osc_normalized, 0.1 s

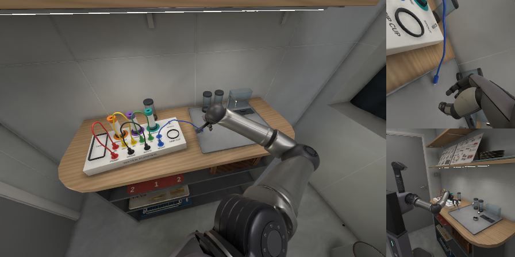R 408 -443 944, -11 -24 -96, 92 -39 0, 9, tips 13 24 104, 13 55 105, 5 36 62, -8 34 55. Base. Head -43 45. Camera 110 -58 1411, 52 -48 -70, -68 -74 0

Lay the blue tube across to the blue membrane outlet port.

[0.000, 0.000, 0.000, 0.000, 0.000, 0.000, 0.75, 0.000, 0.000, 0.000, 0.000, 0.000, 0.000, 0.000, 0.000, 0.000, 0.000, 0.000, 0.000, 0.000, 0.000, 0.000, 0.000, 0.000]
